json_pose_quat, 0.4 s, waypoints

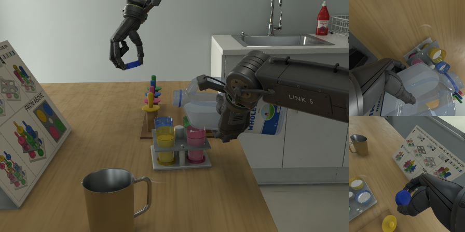R 586 -381 211, -23 19 -95, 95 27 -17, 34, tips 13 16 104, 20 63 105, 5 62 105, -9 36 47, -18 35 43. L 428 -159 131, 0 -99 -14, 4 -14 99, 62, tips 3 -4 105, 19 -77 105, 4 -80 105, -10 -83 102, -23 -86 87. Base. Camera 685 610 407, -20 -92 -33, -98 21 -1
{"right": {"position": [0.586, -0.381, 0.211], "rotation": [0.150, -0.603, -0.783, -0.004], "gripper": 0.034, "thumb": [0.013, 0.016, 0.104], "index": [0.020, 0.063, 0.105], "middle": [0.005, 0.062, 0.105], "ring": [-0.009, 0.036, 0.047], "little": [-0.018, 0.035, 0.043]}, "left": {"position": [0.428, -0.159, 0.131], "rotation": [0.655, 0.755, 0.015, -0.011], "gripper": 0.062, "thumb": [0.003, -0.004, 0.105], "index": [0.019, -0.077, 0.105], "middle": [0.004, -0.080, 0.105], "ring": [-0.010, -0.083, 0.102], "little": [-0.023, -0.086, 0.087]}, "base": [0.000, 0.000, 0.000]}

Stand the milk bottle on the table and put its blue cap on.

{"right": {"gripper": 0.019, "thumb": [0.014, 0.035, 0.099], "index": [0.018, 0.052, 0.103], "middle": [0.005, 0.053, 0.102]}, "left": {"position": [0.428, -0.158, 0.136], "rotation": [0.658, 0.753, 0.005, 0.001], "gripper": 0.047, "thumb": [0.013, -0.038, 0.103], "index": [0.017, -0.051, 0.102], "middle": [0.003, -0.062, 0.103], "ring": [-0.010, -0.078, 0.103], "little": [-0.024, -0.085, 0.088]}}
